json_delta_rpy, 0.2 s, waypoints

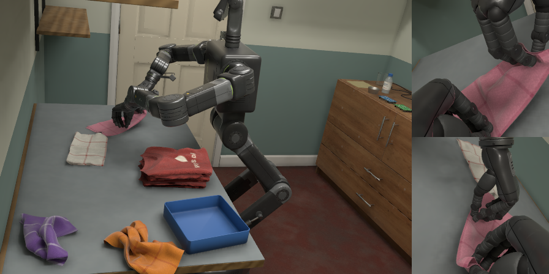R 352 -124 63, 3 3 -100, 77 64 4, 0, tips 17 42 122, 21 57 125, 4 57 124, -12 54 122, -28 55 110. L 429 -32 29, -5 -13 -99, -50 86 -9, 0, tips 14 -41 124, 22 -49 125, 4 -53 125, -12 -51 121, -27 -53 109. Base. Camera 586 1742 784, -26 -88 -40, -96 23 13

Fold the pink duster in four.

{"right": {"position": {"x": 0.5, "y": -0.1, "z": -0.2}, "rotation": {"roll": 0.1, "pitch": -0.1, "yaw": 0.0}, "thumb": {"thumb_x": -0.1, "thumb_y": 6.5, "thumb_z": -2.3}, "index": {"index_x": -0.2, "index_y": -5.8, "index_z": -2.0}, "middle": {"middle_x": 0.2, "middle_y": -2.7, "middle_z": -1.1}, "ring": {"ring_x": 0.0, "ring_y": -0.1, "ring_z": 0.0}, "little": {"little_x": 0.2, "little_y": 0.7, "little_z": 0.0}}, "left": {"position": {"x": -0.1, "y": -0.5, "z": -9.5}, "thumb": {"thumb_x": 1.0, "thumb_y": -4.9, "thumb_z": -1.3}, "index": {"index_x": 0.2, "index_y": -1.3, "index_z": 0.1}, "middle": {"middle_x": 0.0, "middle_y": 0.1, "middle_z": 0.0}, "ring": {"ring_x": 0.0, "ring_y": 0.1, "ring_z": 0.0}, "little": {"little_x": 0.1, "little_y": 0.0, "little_z": 0.0}}, "base": {"forward": 0.0, "left": 0.2, "turn_left": 0.0}}
